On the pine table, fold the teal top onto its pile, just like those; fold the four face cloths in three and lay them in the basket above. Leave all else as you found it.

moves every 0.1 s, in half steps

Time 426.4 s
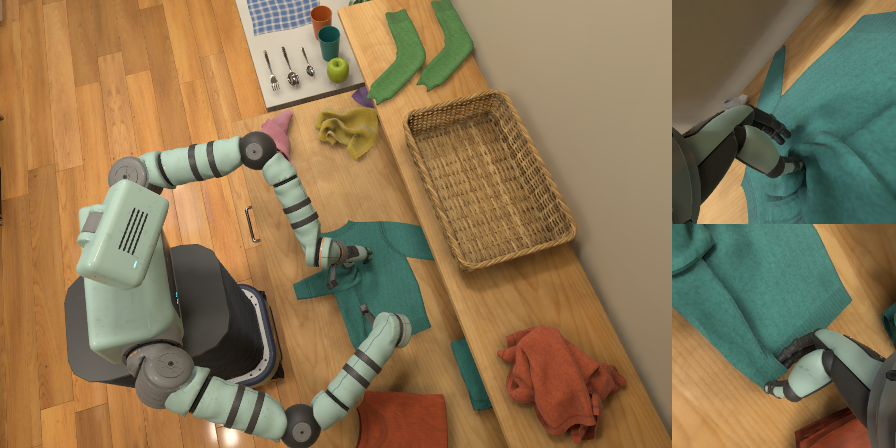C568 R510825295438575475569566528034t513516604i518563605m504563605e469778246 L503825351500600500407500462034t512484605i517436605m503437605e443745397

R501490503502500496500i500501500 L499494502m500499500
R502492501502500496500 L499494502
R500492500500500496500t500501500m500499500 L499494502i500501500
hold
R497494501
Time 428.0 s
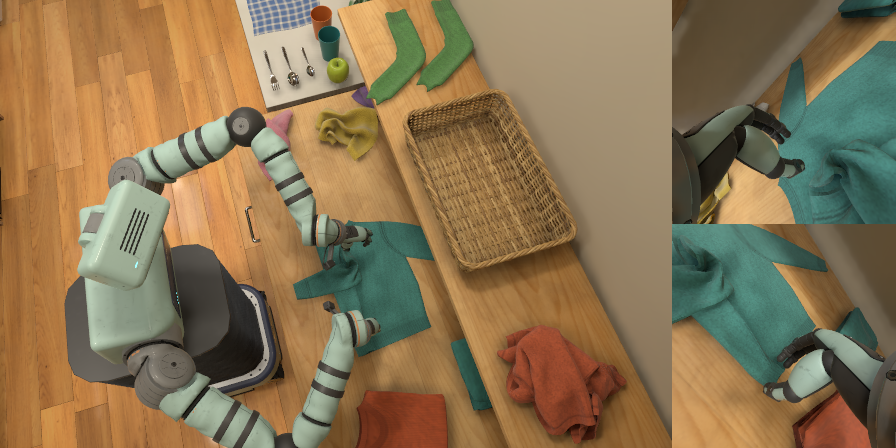C568 R501810300470595487587532537034t513516604i518563605m504562605e463774231 L502805359500600500406500465035t513485604i518437605m503437605e438732407

R420484540512496475500 L480456557500510500500
R422488546510498478500e496518505 L483462556500510500500
R430494547508498482500 L485470552500510500500
R436500548509498486500 L485476546502510501500
R442506546507498490500 L485480542501508503500
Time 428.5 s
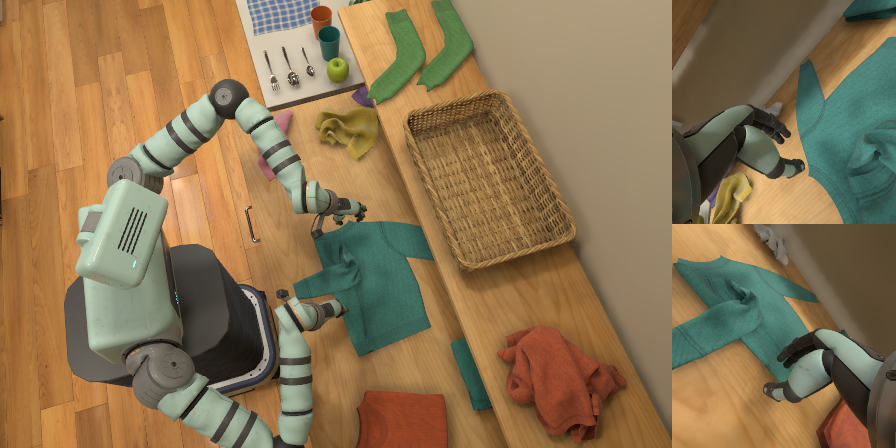C568 R482808313491599496591510541034t513516604i518563605m504562605e462778232 L498796374501600500403501474035t513485604i518437605m503437605e429727422

R446510546504498491500 L486482535499508502500
R449516545504498491500 L487484534500510500500
R453518544503498493500 L488486532500510500500
R458520543503498495500 L489488528500508500500
R462520540502500496500 L491492524500506500500
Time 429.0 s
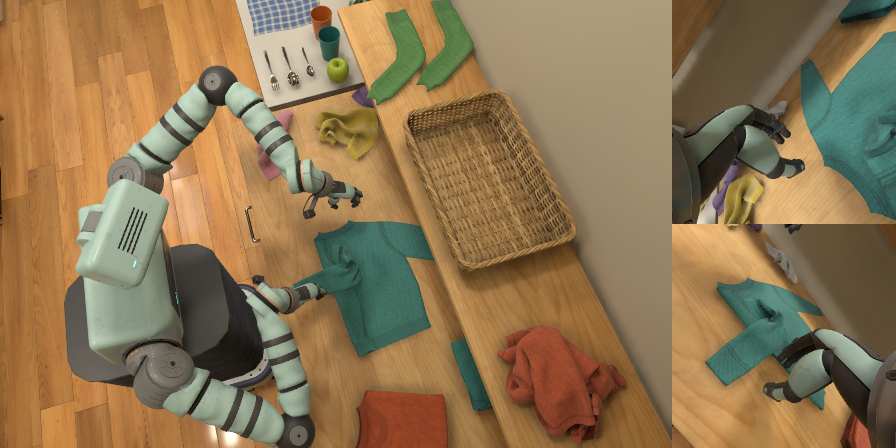C568 R469813325499600499591501542034t513516604i518563605m504562605e466784244 L495792383500600500402500483035t513485604i518437605m503437605e422727431

R466516535502500496500 L493494521500506500500
R479508521 L495496511
L497498503500502500500
R498498499
Re496510498 L499496497
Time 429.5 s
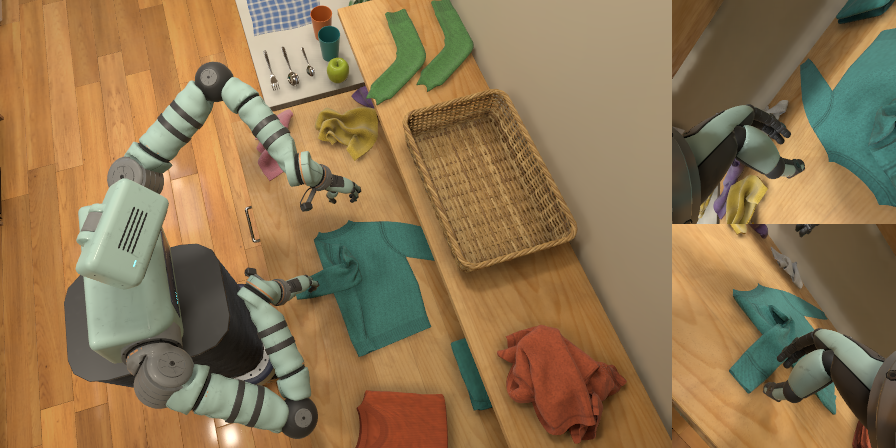C568 R465816330500600500591500542034t513516604i518563605m504562605e467787251 L495792386500600500401500486035t513485604i518437605m503437605e420727433

hold
hold
R496510509
R496524518
R497532521
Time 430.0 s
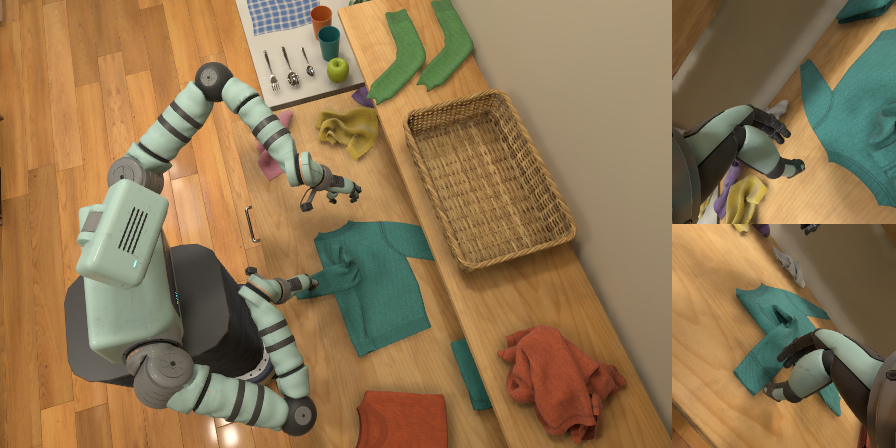C568 R465819332500600500591500542034t513516604i518563605m504562605e466791252 L495792385500600500401500486035t513485604i518437605m503437605e420727433

R495532520
R496530514
R497524507
R497520503
R497514501
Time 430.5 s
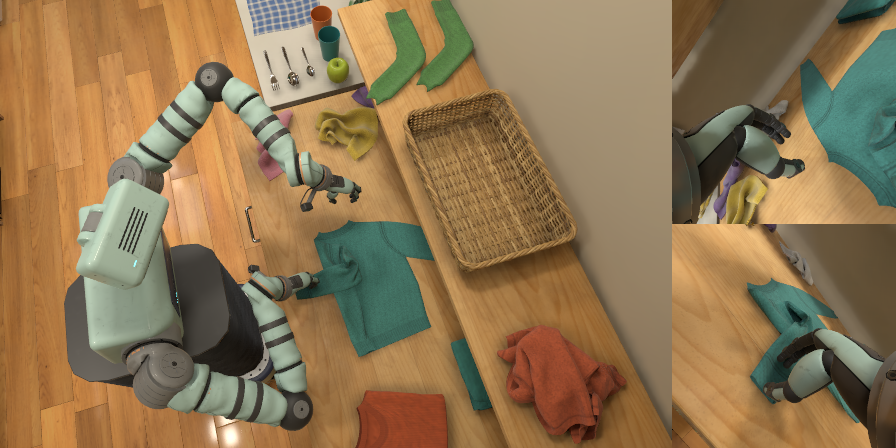C568 R465827335500600500591500542034t513516604i518563605m504562605e463796254 L495792386500600500401500486035t513485604i518437605m503437605e420727433

R498510499
R498506499
R498502499
hold
hold
R500500500t500504500i500495500m500495500
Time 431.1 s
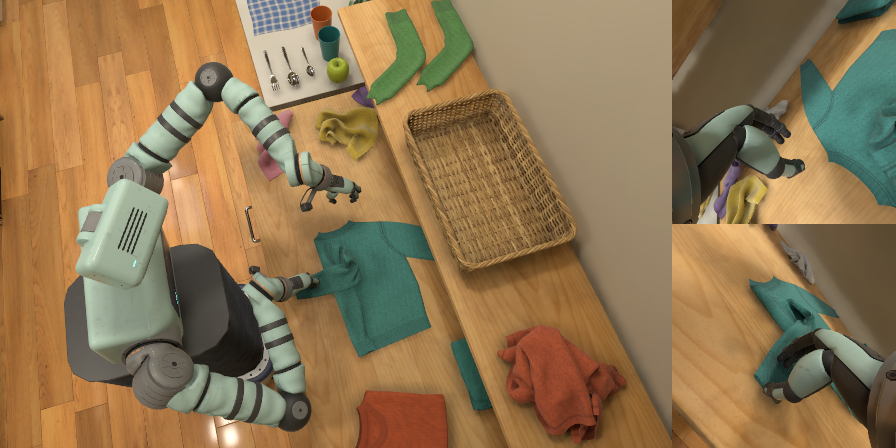C568 R465829335501600500591500543033t513516604i518562605m504562605e462797254 L495792386500600500401500486035t513485604i518437605m503437605e420727433

R502500501
Rt500504500i500495500m500495500
R500500500t500504500i500495500m500495500
R502500501t500504500i500495500m500495500
R502500501t500504500i500495500m500495500
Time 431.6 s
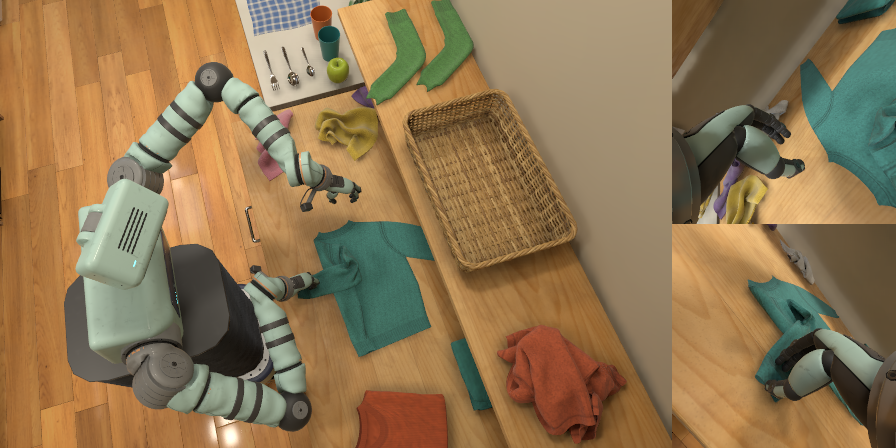C568 R466829336500600500591500542022t513521604i518555605m504555605e463797254 L495792386500600500401500486035t513485604i518437605m503437605e420727433

R502500501t500504500i500494500m500495500
R502500501t500504500i500494500m500495500
R502500501t500505500i500494500m500495500
R502500501t500505500i500494500m500495500
R502500501t500505500i500494500m500495500
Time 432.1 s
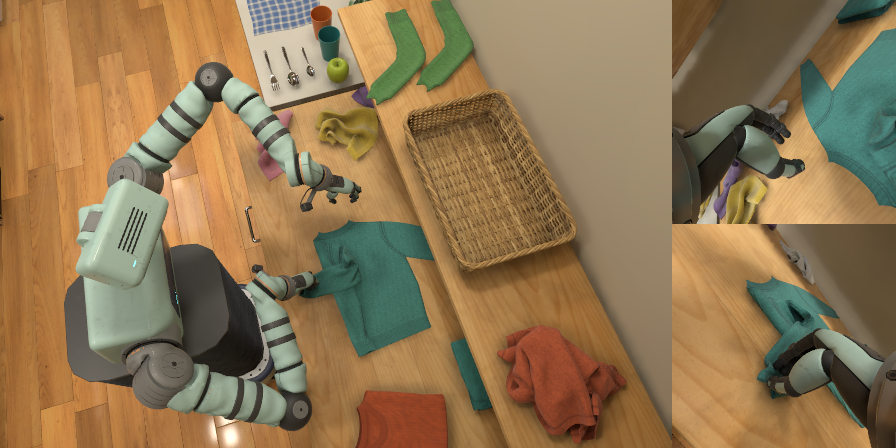C568 R467829336500600500591500543009t513526605i518547606m504547605e463797254 L495792386500600500401500486035t513485604i518437605m503437605e420727433

Rt500505500i500493499m500495500
Rt500505500i500493498m500495500
R498500499t500506500i500494498m500495500
Rt500507500m500495500
Rt501510497m500497498
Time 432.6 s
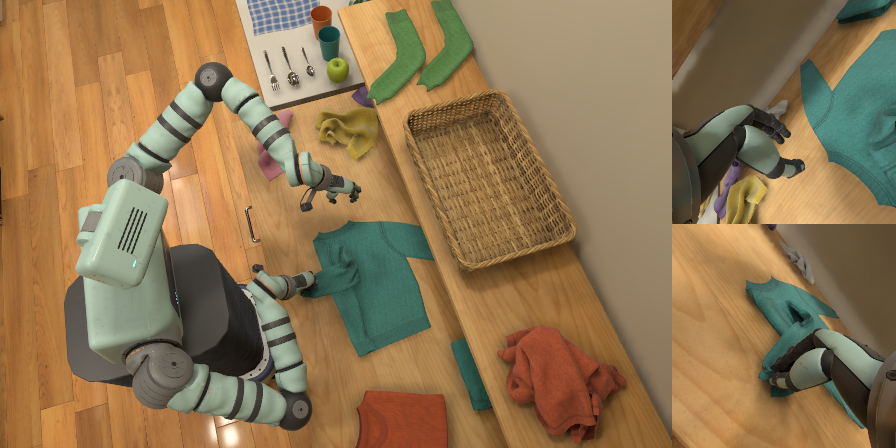C568 R467829336500600500590500543000t512529606i518541605m504541606e463797254 L495792386500600500401500486035t513485604i518437605m503437605e420727433

Rt503526489i497485493m501491495
Rt506539477i496475485m501486491
Rt507542472i495473482m500484490
Rt506542473
hold
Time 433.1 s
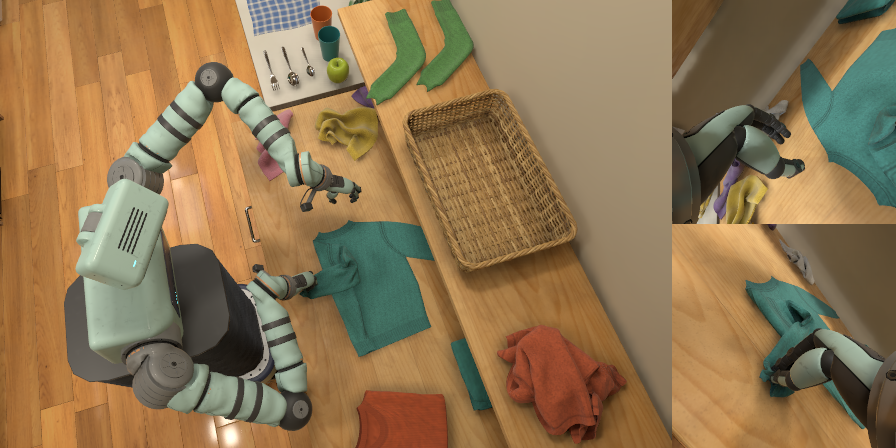C568 R467829336500600500590500543000t512532605i518539605m504540605e463797254 L495792386500600500401500486035t513485604i518437605m503437605e420727433

hold
R505486498500494500500
R511470496500490500500
R513460495500488500500
R516460494500486500500
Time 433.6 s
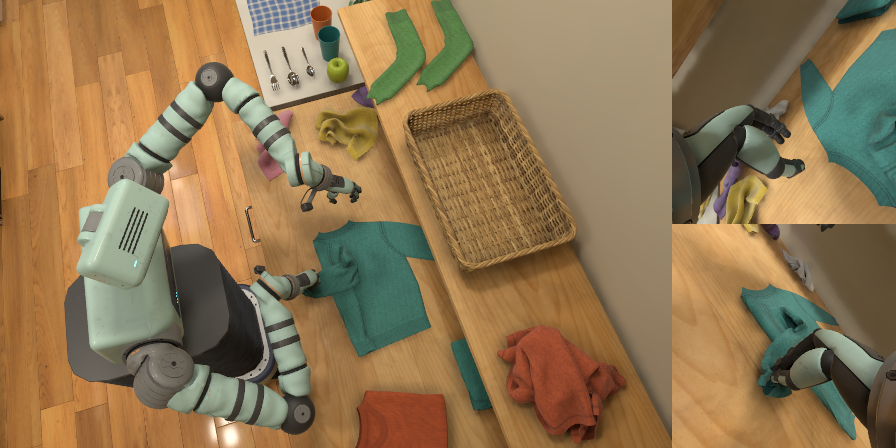C568 R470823336500600500587500549000t512532605i518539605m504540605e465793253 L495792386500600500401500486035t513485604i518437605m503437605e420727433

R518458495500484500500
R520458494500482500500
R523460493500482500500
R528460493500480500500
R532460493500478500500
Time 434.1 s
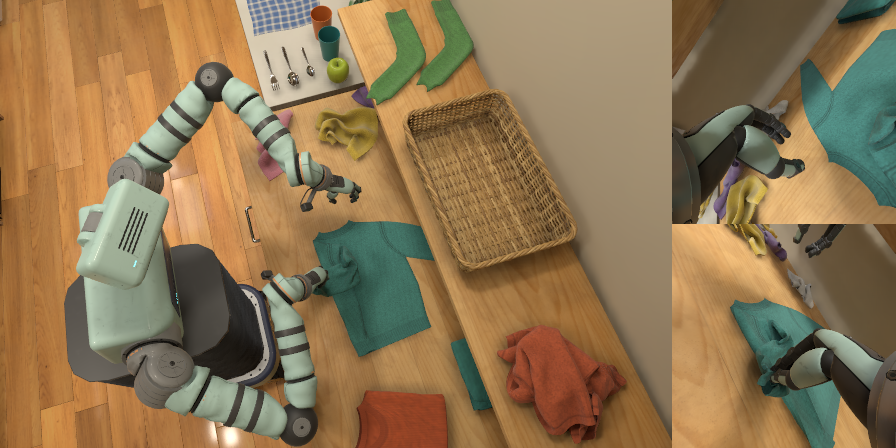C568 R477813334500600499577500564000t512533605i518539604m503540605e467784247 L495792386500600500401500486035t513485604i518437605m503437605e420727433

R535456490500476500500
R538454489502474501500
R542454491502472501500
R547458489501470498500
R547462489501470498500
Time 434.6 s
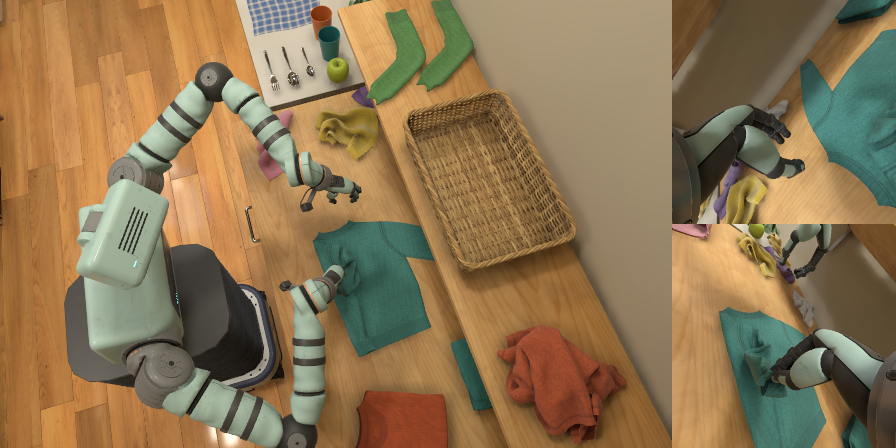C568 R488803332500600500560500580000t512533605i518539604m503540605e467777241 L495792385500600500401500486035t513485604i518437605m503437605e420727433

R547470489500470500500
R550476488498468499500
R550486488498468499500
R551496490501468498500
R552500493501468498500
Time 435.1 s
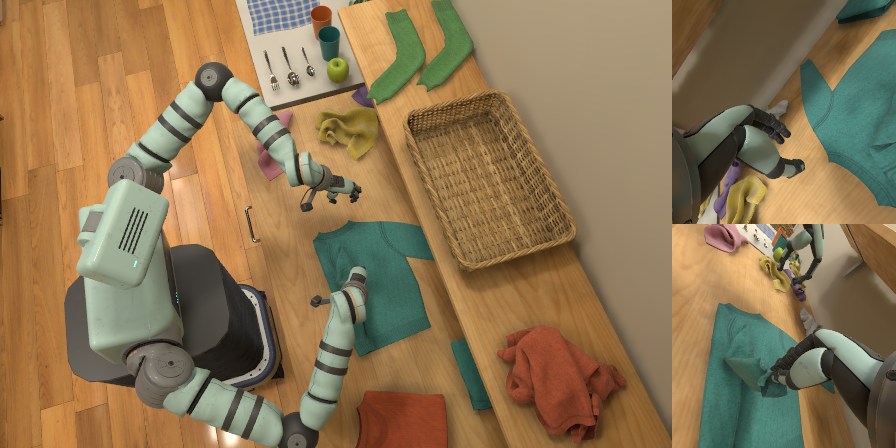C568 R503798328500600500530500595000t512533605i518539604m503540605e468775242 L495792385500600500401500486035t513485604i518437605m503437605e420727433

R552502493501468498500
R548504491501468498500
R541506488498470499500
R528510482498474499500
R514514478501476498500
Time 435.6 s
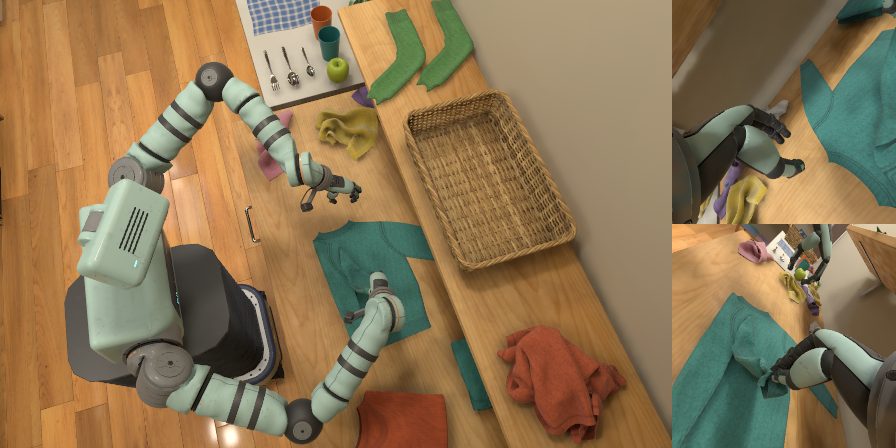C568 R515801325499600500503500600000t512533605i518539604m503540605e470776248 L495792386500600500401500486035t513485604i518437605m503437605e420727433

R508524473499478497500
R508534468499480497500
R507542470498482499500
R506546472500484500500
R505544476500486500500
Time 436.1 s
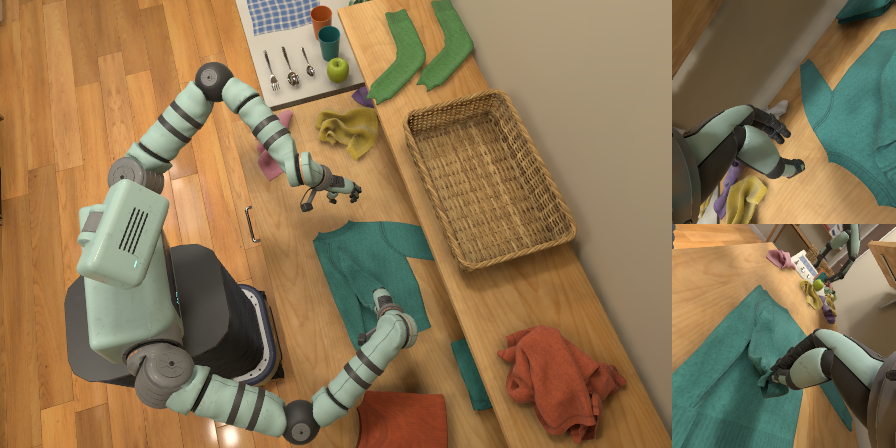C568 R517812317500600501485499599000t512533605i518539604m503540605e469781248 L495792385500600500401500486035t513485604i518437605m503437605e420727433

R502540481500488500500
R501538483498490499500
R500534487498490499500
R498534490500492500500
R498530490500494500500
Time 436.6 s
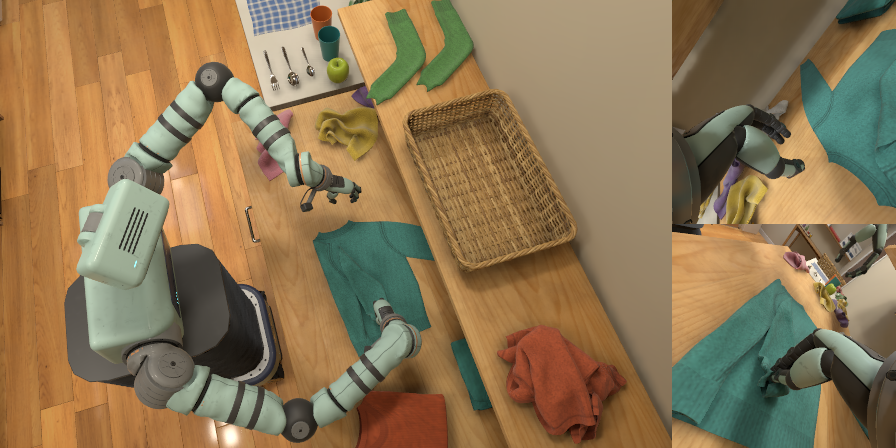C568 R518823313500600500477500597000t512534604i518539604m503540605e467785249 L495792385500600500401500486035t513485604i518437605m503437605e420727433

R498516495
hold
hold
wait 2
R497500497
R499504493
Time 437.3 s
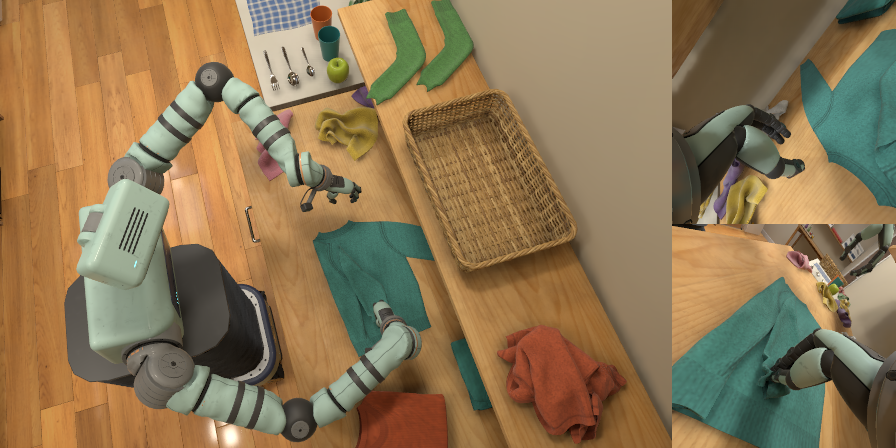C568 R518825312500600500476500597000t512534604i518539604m503540605e467787249 L495792385500600500401500486035t513485604i518437605m503437605e420727433

R500508491
R499508493
R497502497
hold
hold
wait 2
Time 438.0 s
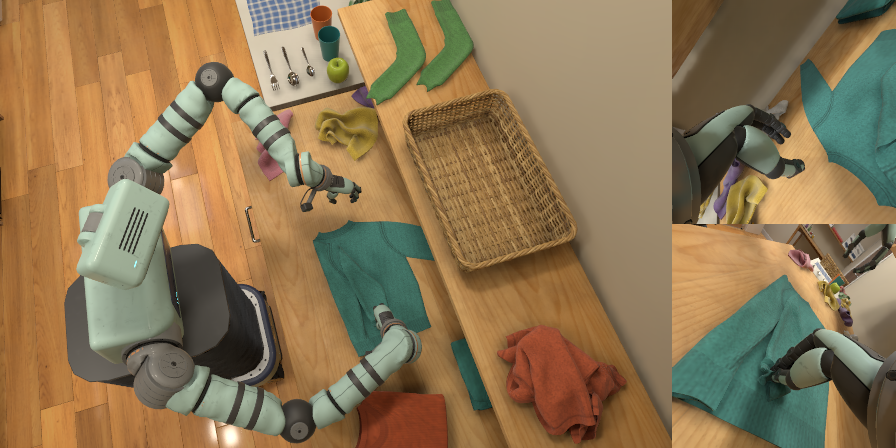C568 R518827311500600500476500597000t512534604i518539604m503540605e466787248 L495792385500600500401500486035t513485604i518437605m503437605e420727433

R499496497t507539475i496476484m502485491
Rt505526486i498487492m501495495
R498496495t502501498i500509501m500512500
R498494495t501483500i500522501m500517500
R498494495t502480501i500523501m499520500
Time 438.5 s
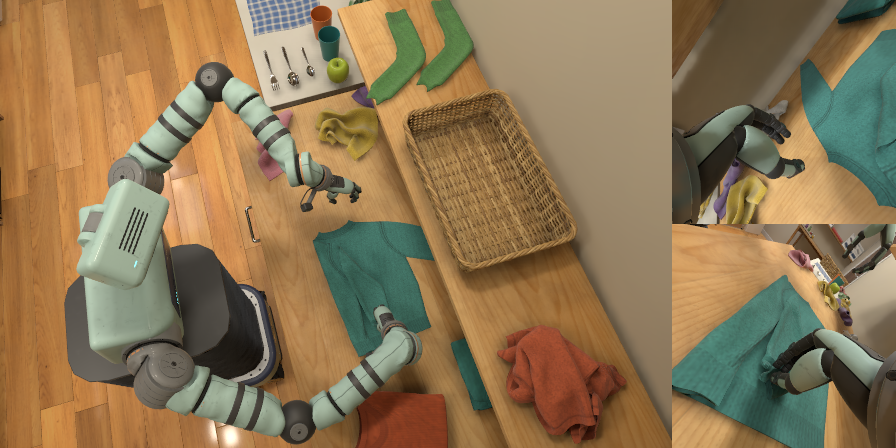C568 R518827310500600500476500597004t512532603i518548605m504550605e466787248 L495792385500600500401500486035t513485604i518437605m503437605e420727433

Rt501481501i499518500m500514500
R500496496t500492500i500507500m500507500
R500496496t500498500i500501500m500501500
R500494496t500501500
Ri500499500
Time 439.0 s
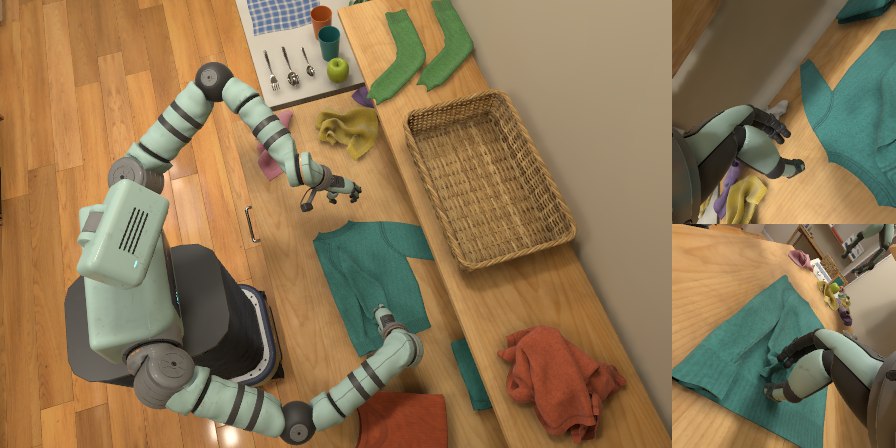C568 R519826309500600500476500597035t513515605i518563605m503563605e466787247 L495792385500600500401500486035t513485604i518437605m503437605e420727433

R497496497
hold
hold
R497496501
R497492501
R500474500500508500500
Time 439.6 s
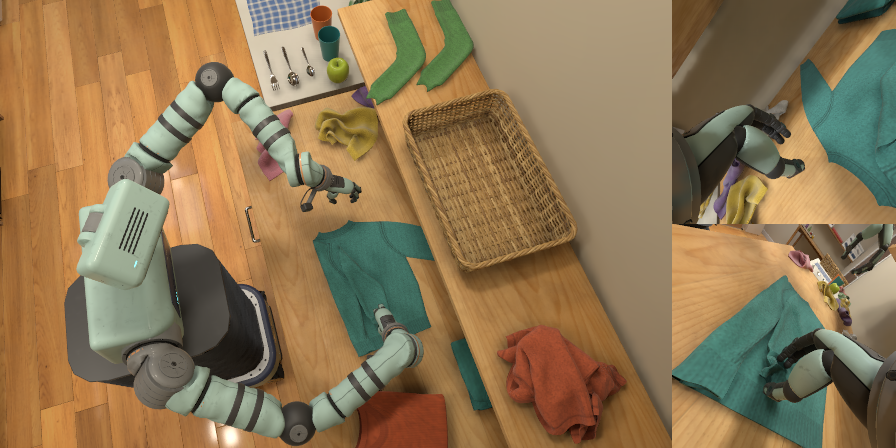C568 R519826308500600500476500597034t513516605i518563605m503562605e466787247 L495792385500600500401500486035t513485604i518437605m503437605e420727433

R502456496500516500500
R503452495500520500500
R503456495500522500500
R503464495500522500500
R504470495500524500500
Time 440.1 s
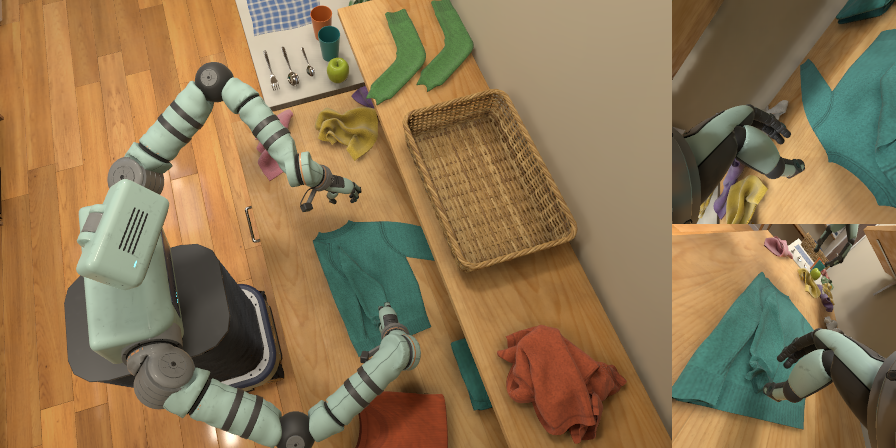C568 R520814307500600500496500600034t513516605i518563605m503562605e466782242 L495792385500600500401500486035t513485604i518437605m503437605e420727433

R504474495500526500500
R504476495500528500500
R505476494501528498500
R505476494501528498500e496498489
R504478495500530500500
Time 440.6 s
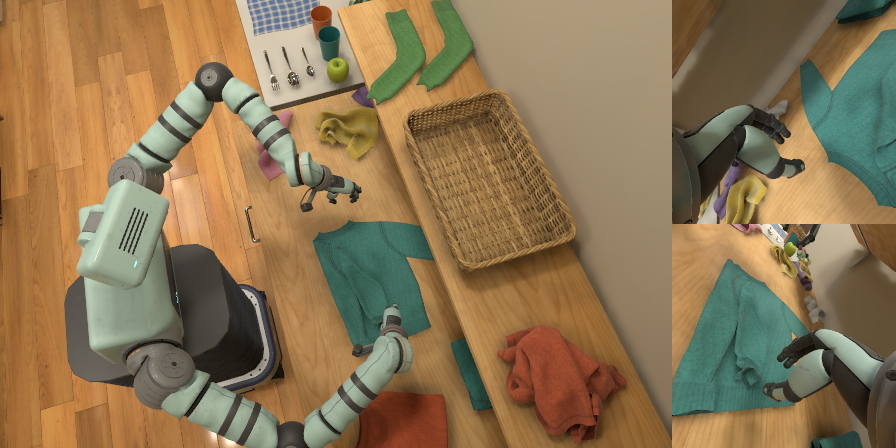C568 R522809305500600500523500597034t513516605i518563605m503562605e464780237 L495792385500600500401500486035t513485604i518437605m503437605e420727433

R506482496500532500500
R506482496500532500500
R504482495500530500500
R504484495500530500500
R506486496500532500500
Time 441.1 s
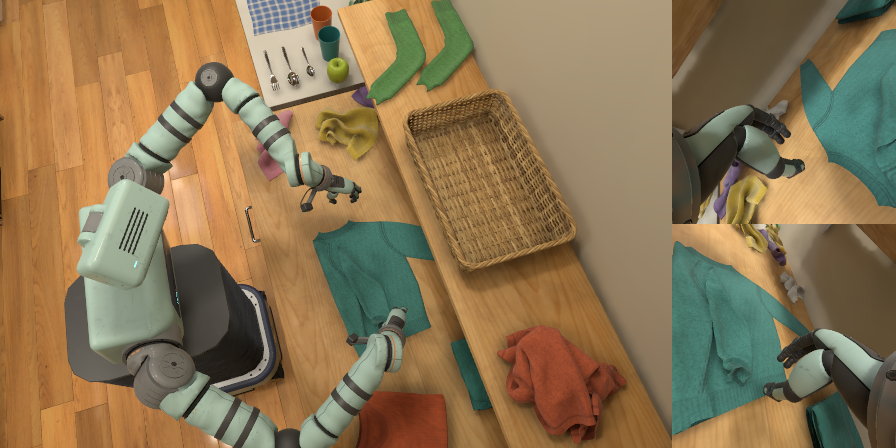C568 R525805304500600500551500586034t513516605i518563605m503562605e463777233 L495792385500600500401500486035t513485604i518437605m503437605e420727433

R506486496501532498500
R505486498501530498500
R503488497500530500500
R503488497500530500500
R504488500500528500500
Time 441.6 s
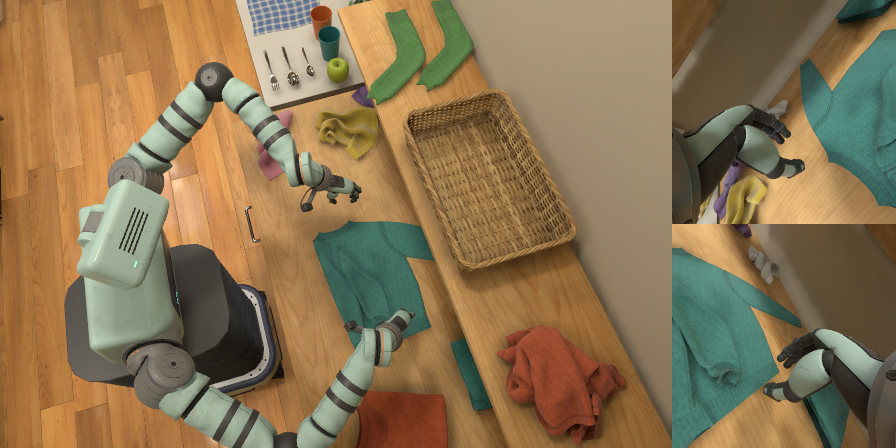C568 R527802303500600500574500567034t513516605i518563605m503562605e463774232 L495792385500600500401500486035t513485604i518437605m503437605e420727433

R504490500500526500500
R503490499500526500500
R503490499500526500500
R503492499498524499500
R502492501498522499500
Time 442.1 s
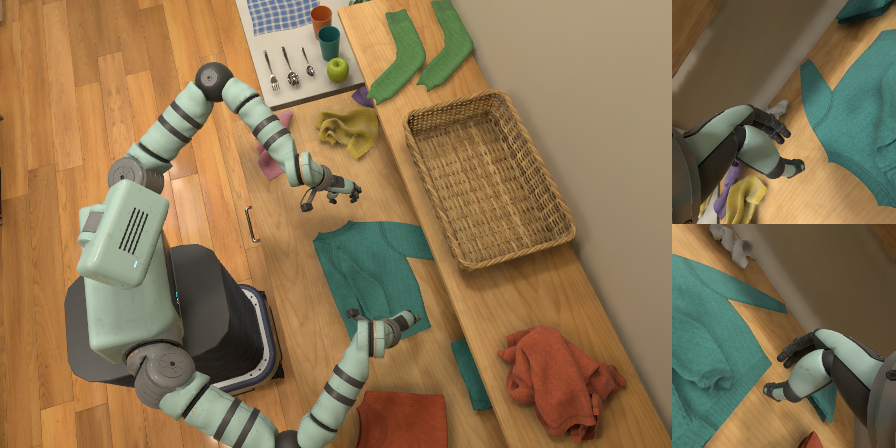C568 R528801303500600500587500549034t513516605i518563605m503562605e464772233 L495792385500600500401500486035t513485604i518437605m503437605e420727433

R502494501500520500500
R502496501500518500500
hold
R498494499500504500500
hold
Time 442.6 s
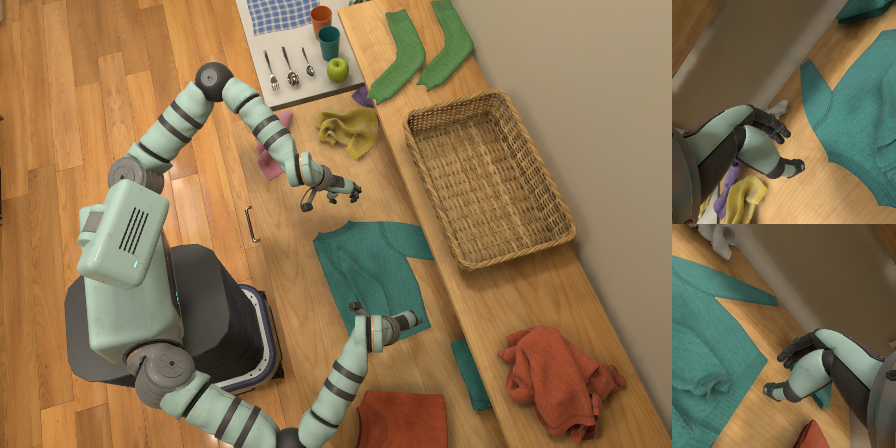C568 R529800303500600500593500538034t513516605i518563605m503562605e465771234 L495792385500600500401500486035t513485604i518437605m503437605e420727433

R497496501
B501499500
B508494500
B520486501
B530478502
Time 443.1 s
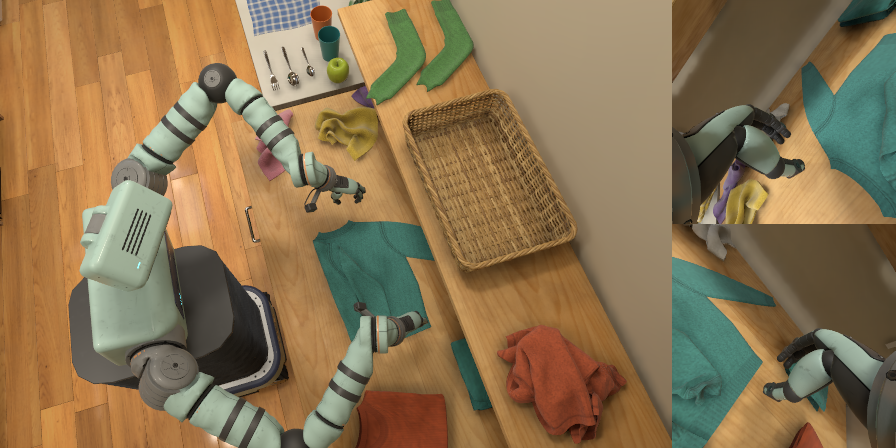C568 R534799302500600500593500538034t513516605i518563605m503562605e470771233 L500791384501600500401501486035t513485604i518437605m503437605e424727432

L511504494 B532476502
B527479502
B516488501
hold
hold
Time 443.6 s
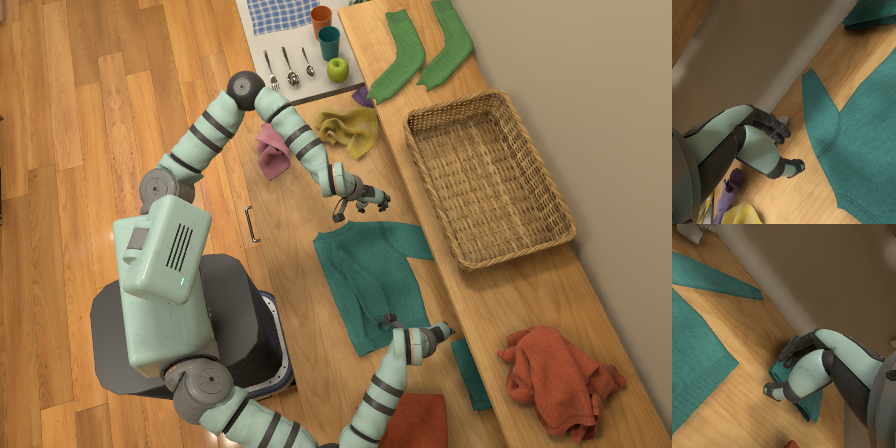C568 R547800297500600500592500538034t513516605i518563605m503562605e484771227 L512792379500600500401500485035t513485604i518437605m503437605e436727427

hold
R503502499500500500500
hold
hold
R498496499
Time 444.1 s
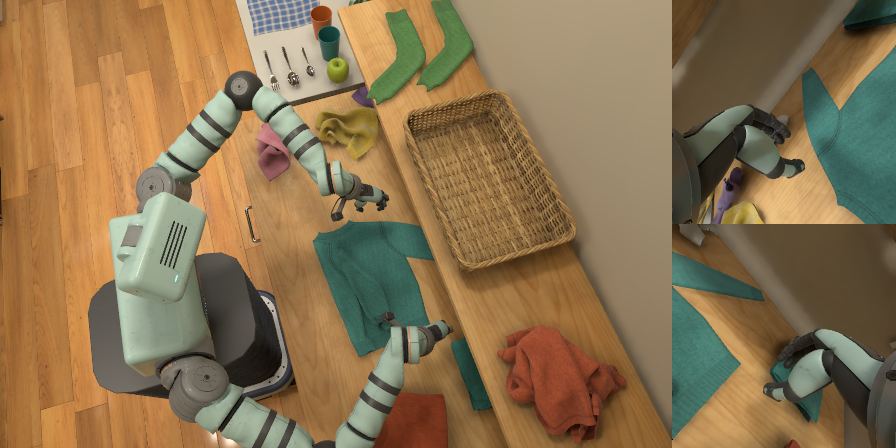C568 R547801297500600500592500538034t513516605i518563605m503562605e484771228 L513792379500600500401500485035t513485604i518437605m503437605e437727427

hold
hold
L500498500i500499500m500499500
R499502506 L518508495500498500500t500505500i500495500m500495500
R500506513 L535518492500496500500
